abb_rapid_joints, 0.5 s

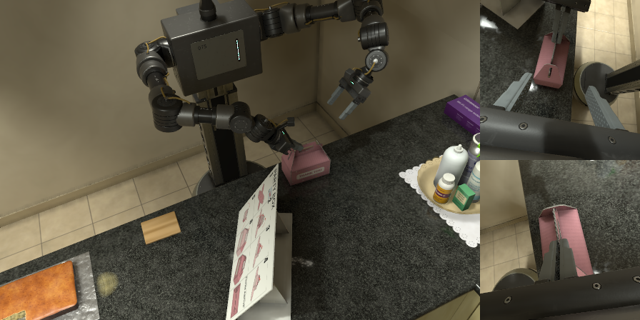R joints 92 7 -99 82 -37 12 -97, 564 138 149, 3 71 -70, 100 -4 0, 3. L joints 116 52 -111 90 -60 47 -131, 550 292 258, -2 -64 -77, -100 3 0, 80. Torso joints 786. Camera 1531 -329 1217, -67 17 -72, 34 93 -10
T_ROB_R: MoveAbsJ [92.4,6.9,-99.1,81.7,-36.6,11.8,-96.7], vmax, fine, tool0;
T_ROB_R: g_MoveTo 2.8;
T_ROB_L: MoveAbsJ [116.0,51.9,-111.0,89.5,-60.0,46.8,-130.6], vmax, fine, tool0;
T_ROB_L: g_MoveTo 79.9;
Set_torso [786.1];

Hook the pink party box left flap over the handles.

T_ROB_R: MoveAbsJ [92.3,6.8,-99.2,81.6,-36.6,11.8,-96.8], vmax, fine, tool0;
T_ROB_R: g_MoveTo 29.8;
T_ROB_L: MoveAbsJ [115.9,52.0,-110.8,89.8,-59.9,46.6,-130.4], vmax, fine, tool0;
